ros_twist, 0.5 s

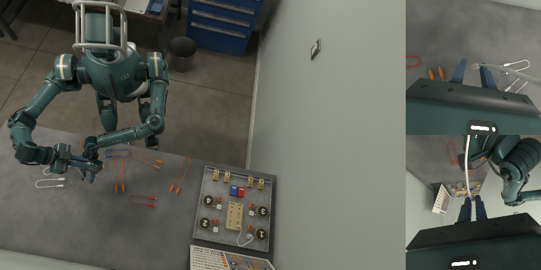R 538 -109 1167, 4 71 -70, -100 6 0, 11. L 544 -162 937, 55 -29 -78, -45 -89 0, 33. Base. Camera 901 210 2203, -39 17 -91, 14 98 12

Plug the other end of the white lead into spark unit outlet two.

right_twist: {linear: {x: 0.000, y: 0.000, z: 0.000}, angular: {x: 0.00, y: 0.00, z: 0.00}}
right_gripper: {position: 0.000}
left_twist: {linear: {x: 0.001, y: -0.001, z: 0.000}, angular: {x: 0.00, y: 0.00, z: 0.00}}
left_gripper: {position: 0.000}
cmd_vel: {linear: {x: 0.000, y: 0.000}, angular: {z: 0.000}}
